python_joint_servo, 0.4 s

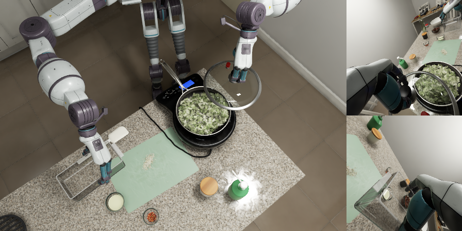R joints 118 58 -91 84 66 -56 -3, 898 -459 1133, 22 -42 -88, 89 46 0, 119, tips 21 -16 151, 29 130 153, 6 119 156. L joints 141 59 -101 123 79 -71 54, 647 184 1223, 1 1 -100, -97 22 0, 32, tips 21 -29 153, 34 -82 154, 8 -81 154. Torso joints 480. Base. Camera 1247 -213 2250, -41 8 -91, 21 98 0
right.servo_j([2.059, 1.010, -1.588, 1.466, 1.151, -0.970, -0.059])
right.gripper.move(0.119)
right.move_thumb(0.021, -0.016, 0.151)
right.move_index(0.029, 0.130, 0.153)
right.move_middle(0.006, 0.119, 0.156)
left.servo_j([2.453, 1.036, -1.759, 2.147, 1.378, -1.231, 0.944])
left.gripper.move(0.032)
left.move_thumb(0.021, -0.029, 0.153)
left.move_index(0.034, -0.082, 0.154)
left.move_middle(0.008, -0.081, 0.154)
torso.move(0.480)
base.move(0.000, 0.000, 0.000)

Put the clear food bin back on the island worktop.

right.servo_j([2.010, 0.995, -1.561, 1.197, 1.355, -0.848, -0.403])
right.gripper.move(0.106)
right.move_thumb(0.021, 0.012, 0.156)
right.move_index(0.029, 0.104, 0.159)
right.move_middle(0.005, 0.102, 0.155)
left.servo_j([2.417, 0.896, -1.754, 2.080, 1.366, -1.179, 0.958])
left.gripper.move(0.017)
left.move_thumb(0.023, -0.059, 0.144)
left.move_index(0.031, -0.064, 0.149)
left.move_middle(0.008, -0.067, 0.149)
